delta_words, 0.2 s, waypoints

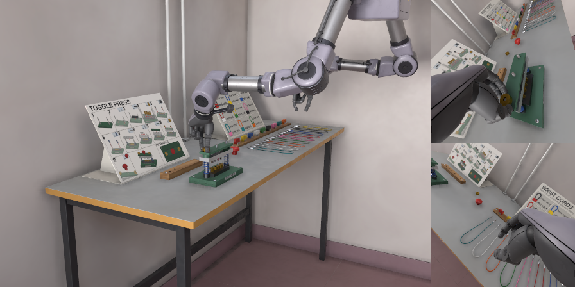R 382 313 2022, -3 99 -13, -97 0 25, 13, tips 15 27 125, 22 67 126, 5 43 74, -11 40 66, -27 38 59. L -35 369 1517, 0 100 0, 17 0 -99, 27, tips 17 -27 123, 22 -68 124, 5 -70 125, -11 -40 66, -27 -38 59. Base. Camera 496, 0 23 97, 100 0 0

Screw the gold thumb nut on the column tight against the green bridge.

R right 0 tipaway 0 close 1t500500500i500500500m500500500r500500500l500500500 L up 6 away 1 tipaway 0 open 7t500504500i500496501m500497500r500500500l500500500 B500499500
